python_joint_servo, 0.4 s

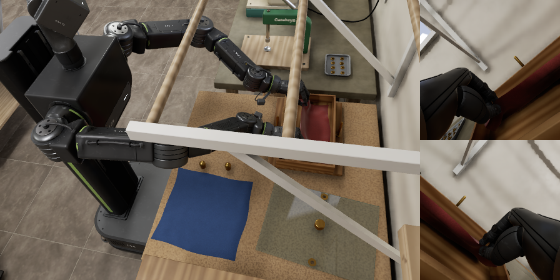R joints 91 -1 -126 65 -162 56 -62, 709 40 64, 59 1 -81, 81 1 59, 0, tips 13 26 104, 20 36 103, 4 34 102, -8 36 47, -18 35 43. L joints 66 44 -83 85 -3 -40 88, 709 227 65, 59 0 -81, -81 -1 -59, 0, tips 15 -28 104, 19 -39 104, 5 -36 104, -9 -36 47, -18 -35 43. Torso joints 589. Base. Camera 665 -599 937, -23 56 -79, 97 23 -12
right.servo_j([1.591, -0.017, -2.202, 1.141, -2.834, 0.982, -1.088])
right.gripper.move(0.000)
right.move_thumb(0.013, 0.026, 0.104)
right.move_index(0.020, 0.036, 0.103)
right.move_middle(0.004, 0.034, 0.102)
right.move_ring(-0.008, 0.036, 0.047)
right.move_little(-0.018, 0.035, 0.043)
left.servo_j([1.160, 0.773, -1.451, 1.479, -0.054, -0.705, 1.530])
left.gripper.move(0.000)
left.move_thumb(0.015, -0.028, 0.104)
left.move_index(0.019, -0.039, 0.104)
left.move_middle(0.005, -0.036, 0.104)
left.move_ring(-0.009, -0.036, 0.047)
left.move_little(-0.018, -0.035, 0.043)
torso.move(0.589)
base.move(0.000, 0.000, 0.000)

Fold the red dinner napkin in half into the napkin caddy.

right.servo_j([1.599, -0.002, -2.188, 1.181, -2.781, 0.983, -1.122])
right.move_thumb(0.014, 0.038, 0.100)
right.move_index(0.017, 0.032, 0.101)
right.move_middle(0.004, 0.031, 0.101)
right.move_ring(-0.008, 0.035, 0.048)
right.move_little(-0.018, 0.035, 0.042)
left.servo_j([1.173, 0.789, -1.472, 1.512, 0.020, -0.727, 1.484])
left.move_thumb(0.014, -0.041, 0.099)
left.move_index(0.018, -0.034, 0.102)
left.move_middle(0.004, -0.031, 0.101)
left.move_ring(-0.009, -0.035, 0.047)
